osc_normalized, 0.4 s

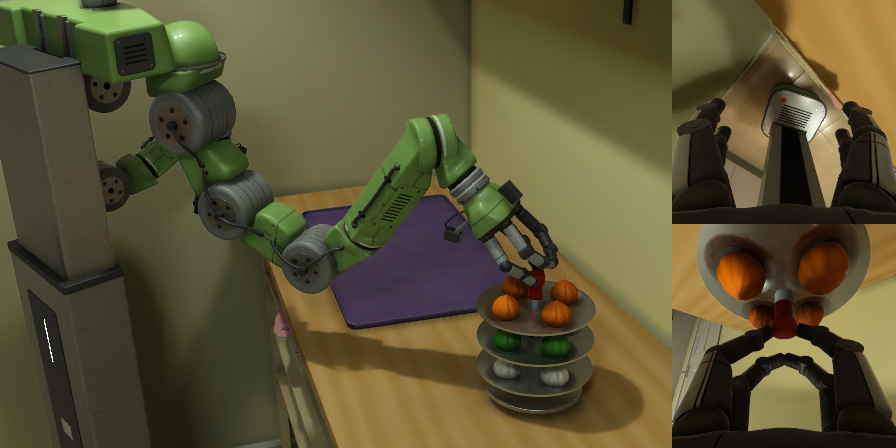R 341 -741 1067, 30 -62 -73, 90 44 0, 21, tips 17 -18 146, 18 19 146, -18 5 142, -18 -5 142. L 344 194 901, 0 0 -100, 31 -95 0, 126, tips 18 74 147, 18 -74 147, -18 -74 147, -18 74 147. Base. Camera -632 -1531 1663, 55 74 -38, 78 -62 -6

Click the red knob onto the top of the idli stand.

[-0.001, -0.007, 0.049, 0.000, 0.000, 0.000, 0.91, 0.000, 0.000, 0.000, 0.000, 0.000, 0.000, 0.000, 0.000, 0.000, 0.000, 0.000, 0.000, 0.004, -0.006, 0.000, 0.000, 0.000, 0.000, -1.00, 0.000, 0.000, 0.000, 0.000, 0.000, 0.000, 0.000, 0.000, 0.000, 0.000, 0.000, 0.000, 0.000, 0.000, 0.000]
